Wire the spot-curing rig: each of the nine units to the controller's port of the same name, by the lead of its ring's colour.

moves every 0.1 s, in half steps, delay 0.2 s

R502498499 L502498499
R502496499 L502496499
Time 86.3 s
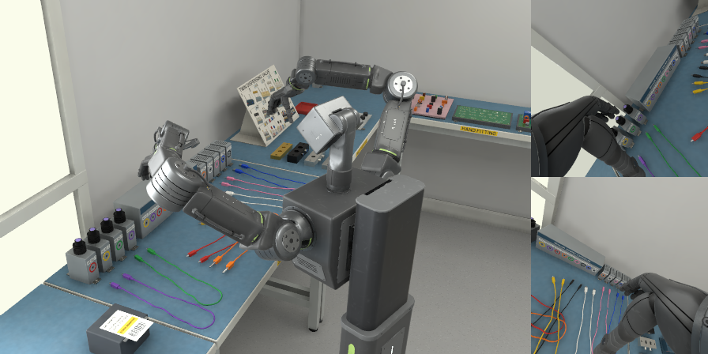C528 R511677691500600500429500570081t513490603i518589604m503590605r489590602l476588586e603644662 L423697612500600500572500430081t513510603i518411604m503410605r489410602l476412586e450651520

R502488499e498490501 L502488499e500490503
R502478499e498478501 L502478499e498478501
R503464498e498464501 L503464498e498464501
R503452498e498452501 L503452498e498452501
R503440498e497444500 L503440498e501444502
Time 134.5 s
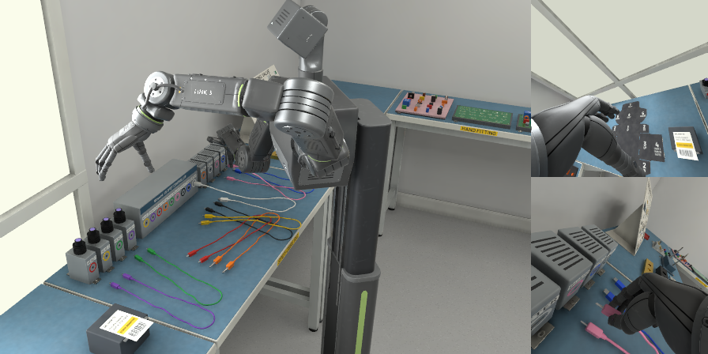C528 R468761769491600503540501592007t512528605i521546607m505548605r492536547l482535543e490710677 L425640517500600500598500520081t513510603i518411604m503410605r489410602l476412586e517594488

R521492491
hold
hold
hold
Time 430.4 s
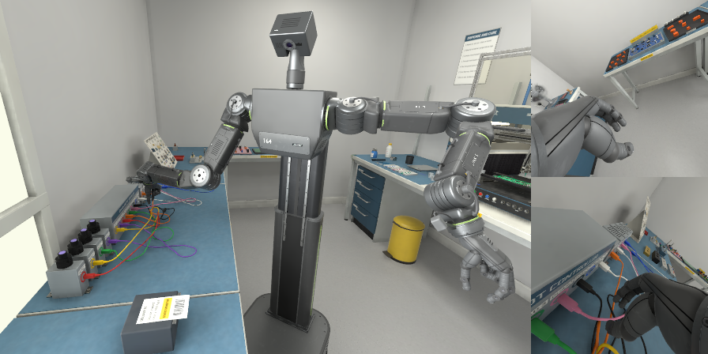C518 R363625533491600498480500598027t512519604i520560605m505559605r492533555l482533550e442577486 L611588354494600494429500571026t513480604i520441606m505441605r492466556l482467550e638508427

hold
hold
hold
hold
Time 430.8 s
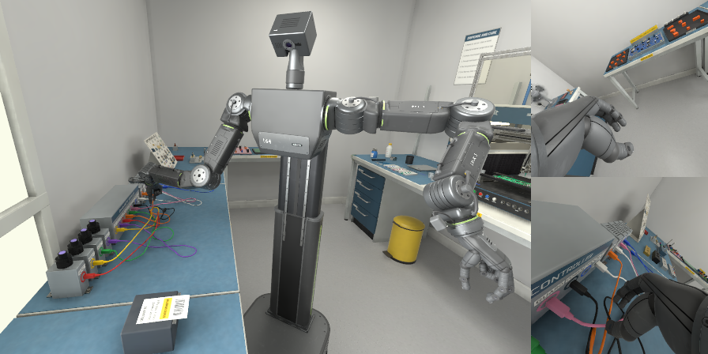C518 R363626536492600498480500598027t512519604i520560605m505559605r492533555l482533550e442578487 L611588354494600494429500571026t513480604i520441606m505441605r492466556l482467550e638508427

B496495498
B489487496
B480478493
B472470490
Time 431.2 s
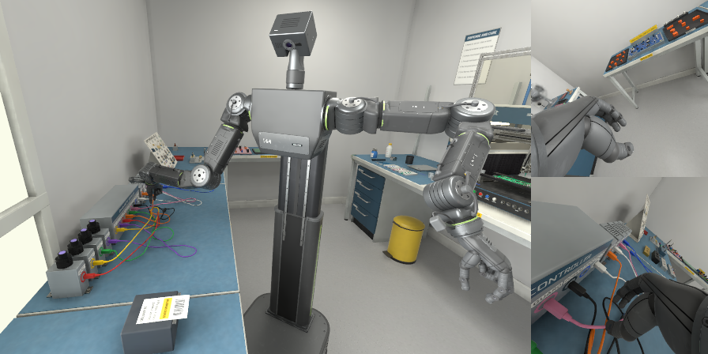C518 R362626538491600499480500598027t512519604i520560605m505559605r492533555l482533550e442578488 L610589354494600494429500571026t513480604i520441606m505441605r492466556l482467550e637508427

B466462487
B461456485
B457452484
B454450484
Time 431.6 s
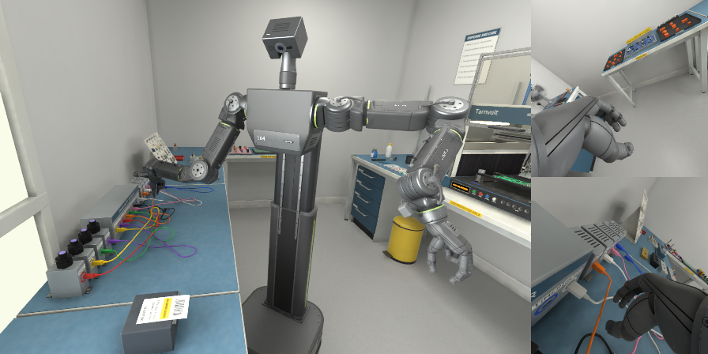C518 R358626560491600498483500599027t512519604i520560605m505559605r492533555l482533550e436578505 L600588370493600494432500573026t513480604i520441606m505441605r492466556l482467550e630508439

B454450483
B455451483
B458454484
B462458486
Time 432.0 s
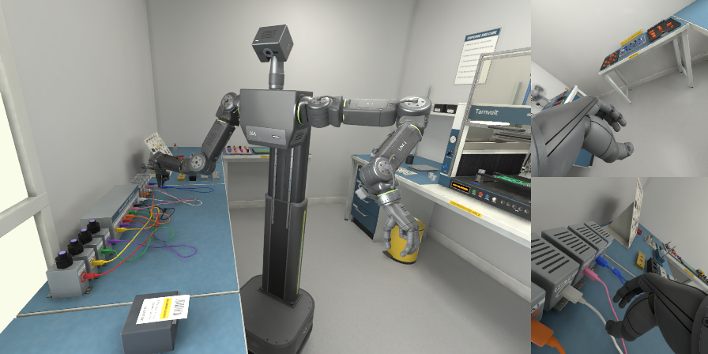C518 R351626595491600499488500599027t512519604i520560605m505559605r492533555l482533550e428578535 L584588393493600494435500576026t513480604i520441606m505441605r492466556l482467550e618508460

B468464488
B474472491
B482480494
B491490497
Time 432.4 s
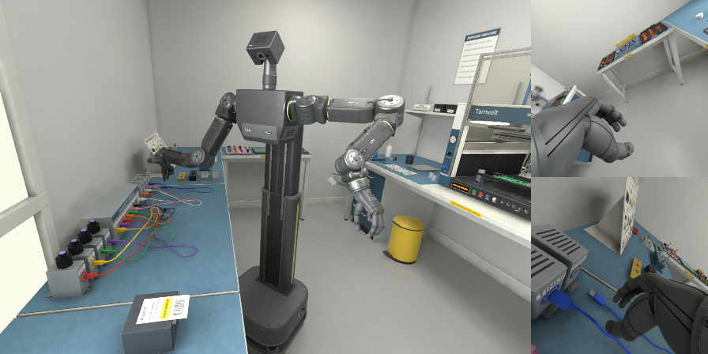C518 R347627623491600499492501600027t512519604i520560605m505559605r492533555l482533550e421578562 L572588412493600494438500579026t513480604i520441606m505441605r492466556l482467550e608508479

hold
hold
hold
hold
